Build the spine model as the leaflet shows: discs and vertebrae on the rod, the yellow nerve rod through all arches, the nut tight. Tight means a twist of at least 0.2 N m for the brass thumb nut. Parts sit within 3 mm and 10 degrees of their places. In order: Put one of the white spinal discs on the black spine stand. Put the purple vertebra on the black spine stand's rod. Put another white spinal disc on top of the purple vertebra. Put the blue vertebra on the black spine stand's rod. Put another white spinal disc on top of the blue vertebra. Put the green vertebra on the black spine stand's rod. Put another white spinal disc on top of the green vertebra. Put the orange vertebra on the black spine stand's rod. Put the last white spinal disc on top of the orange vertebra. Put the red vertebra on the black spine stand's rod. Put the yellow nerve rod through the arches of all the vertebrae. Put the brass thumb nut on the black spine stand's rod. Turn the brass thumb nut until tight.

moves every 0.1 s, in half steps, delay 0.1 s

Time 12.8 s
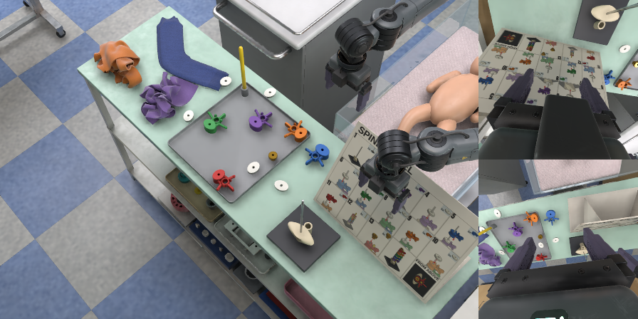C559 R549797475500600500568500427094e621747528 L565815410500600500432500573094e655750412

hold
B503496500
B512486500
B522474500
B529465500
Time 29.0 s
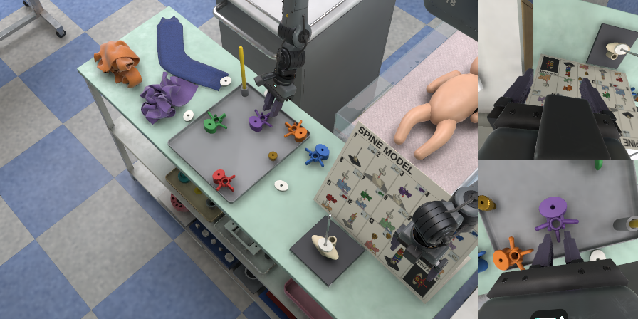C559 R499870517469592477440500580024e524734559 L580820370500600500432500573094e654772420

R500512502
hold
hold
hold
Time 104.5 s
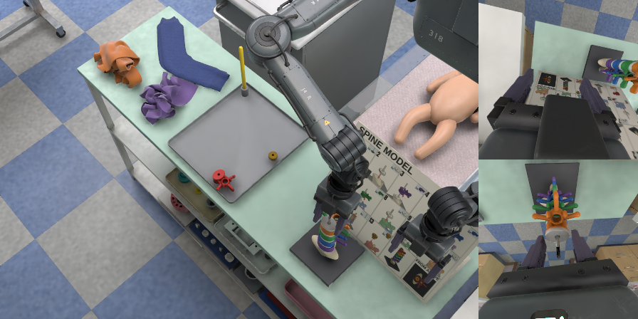C559 R533823396483596477579499438051e500731465 L579821368479596480432500573094e664797423

R492430508502494500500
R473440526510478503500
R452464545518462507473e476450533
R432504564523448509500e473462550
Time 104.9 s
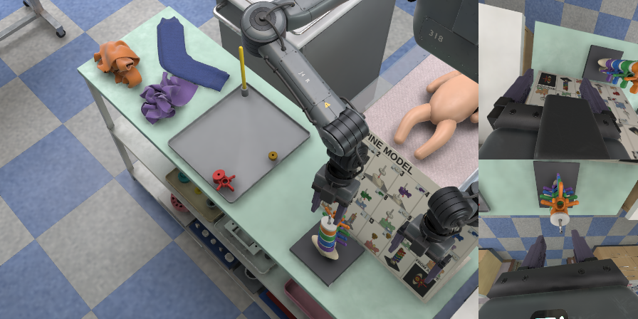C559 R530810398484596478583502445051e497722467 L579821368478596480432500573094e664797423

R418538575525440509500e471484562
R416564577522442507500e477508561
R418576571520448505500e483518553
R422582567520452503500e488522543
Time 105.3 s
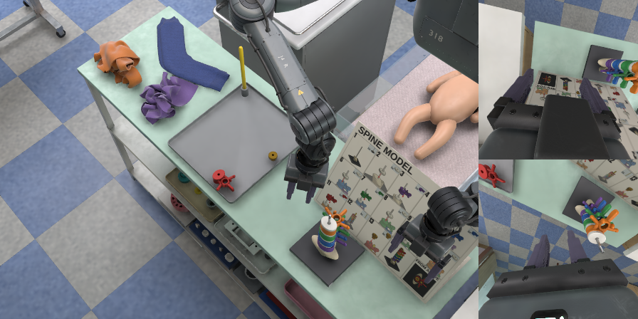C559 R513816413485598488598513485030e491718480 L578821368478596480432500573094e664797423

R422584565518454503500e494524532
R422586565516456503500e496524528
R424586564516458501500e497524524
R422584565516458499500
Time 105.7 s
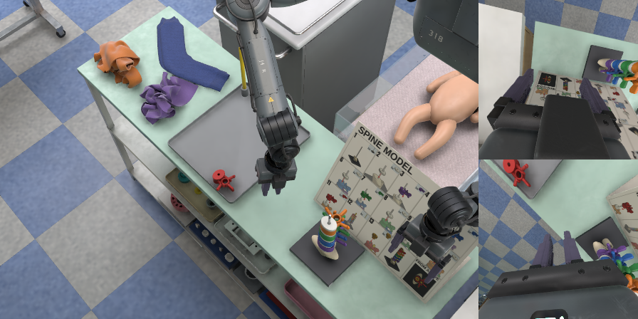C559 R496835428485599497597515522024e489723488 L578821368478596480432500573094e663797423

R419582563516456499500e503540520
R421576563516458499500e507554524
R425570562514462497500e509548516
R443550547510470497500e506530504
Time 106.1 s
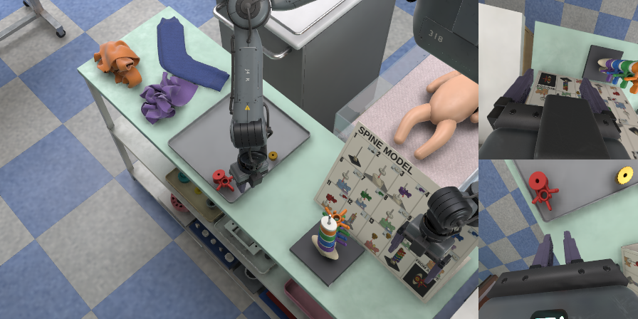C559 R478853442486599505585509552024e490733492 L578821368478596480432500573094e664797423

R462530528506480500500e506522502
R481514513504490500500e504516504
R492508506502496500500e502512506
hold
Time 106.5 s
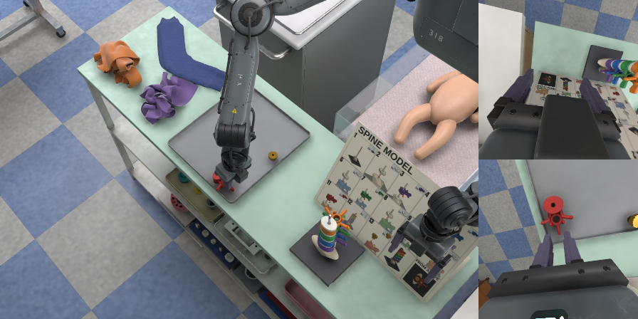C559 R469861450487599509575504566024e491738492 L578821368478596480432500573094e664797423

hold
hold
hold
R500510500
